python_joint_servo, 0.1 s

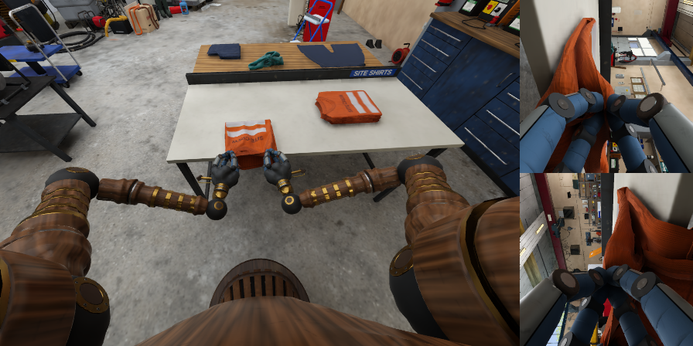R joints 49 70 -136 123 -47 -82 -23, 662 -103 72, 98 18 -4, -16 69 -71, 4, tips 0 -10 180, 11 1 182, -2 13 181, -8 1 182. L joints 43 71 -137 122 -44 -87 -21, 665 88 72, 98 -17 -3, 15 70 70, 6, tips 0 11 179, 14 -1 180, 1 -15 181, -9 2 181. Torso joints 293. Base. Head -5 55. Camera 108 -6 707, 57 -5 -82, -9 -100 0
right.servo_j([0.847, 1.213, -2.379, 2.153, -0.818, -1.436, -0.406])
right.gripper.move(0.004)
right.move_thumb(0.000, -0.010, 0.180)
right.move_index(0.011, 0.001, 0.182)
right.move_middle(-0.002, 0.013, 0.181)
right.move_ring(-0.008, 0.001, 0.182)
left.servo_j([0.750, 1.243, -2.383, 2.138, -0.765, -1.523, -0.363])
left.gripper.move(0.006)
left.move_thumb(0.000, 0.011, 0.179)
left.move_index(0.014, -0.001, 0.180)
left.move_middle(0.001, -0.015, 0.181)
left.move_ring(-0.009, 0.002, 0.181)
torso.move(0.293)
base.move(0.000, 0.000, 0.000)
head.move(-0.087, 0.958)

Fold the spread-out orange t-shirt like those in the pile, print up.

right.servo_j([0.854, 1.211, -2.391, 2.168, -0.828, -1.448, -0.412])
right.gripper.move(0.000)
right.move_thumb(0.000, 0.024, 0.155)
right.move_index(-0.039, 0.000, 0.141)
right.move_middle(0.000, -0.034, 0.141)
right.move_ring(0.040, 0.000, 0.141)
left.servo_j([0.749, 1.240, -2.394, 2.151, -0.773, -1.542, -0.368])
left.gripper.move(0.000)
left.move_thumb(0.000, -0.021, 0.156)
left.move_index(-0.032, 0.000, 0.143)
left.move_middle(0.000, 0.032, 0.142)
left.move_ring(0.037, 0.000, 0.140)
head.move(-0.089, 0.959)
